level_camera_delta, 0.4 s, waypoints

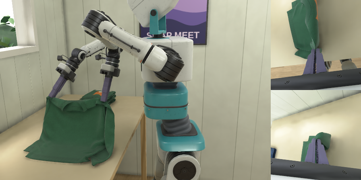R -437 358 1309, -50 76 -41, 22 57 79, 4. L -160 358 1226, -24 95 -20, 26 27 93, 4. Base. Camera 1379, -1 25 97, 100 2 0

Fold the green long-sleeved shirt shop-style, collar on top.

R492500461500492501502 L498500478500492500497 B500500460
